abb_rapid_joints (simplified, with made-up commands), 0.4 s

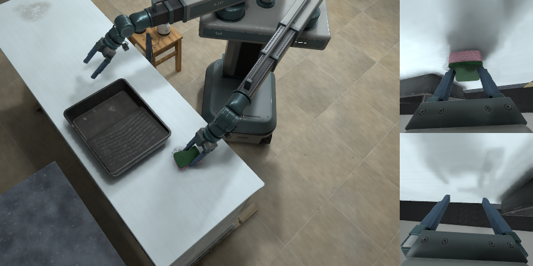R joints 56 38 58 0 -42 0, 424 -732 855, 41 -62 -67, 83 55 0, 80. L joints -27 149 180 20 -62 -38, 764 -280 817, 28 -49 -83, 86 50 -1, 51. Torso joints 525. Camera 1248 -258 1921, -47 1 -88, -9 99 6
T_ROB_R: MoveAbsJ [56.4,38.2,58.2,0.0,-41.7,0.0], v10, fine, tool0;
T_ROB_R: g_MoveTo 80.0;
T_ROB_L: MoveAbsJ [-27.2,148.8,179.6,20.3,-62.0,-37.6], v10, fine, tool0;
T_ROB_L: g_MoveTo 51.0;
Set_torso [524.9];

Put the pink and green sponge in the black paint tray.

T_ROB_L: MoveAbsJ [-29.1,162.4,193.0,19.6,-61.3,-35.7], v150, fine, tool0;
T_ROB_L: g_MoveTo 49.0;
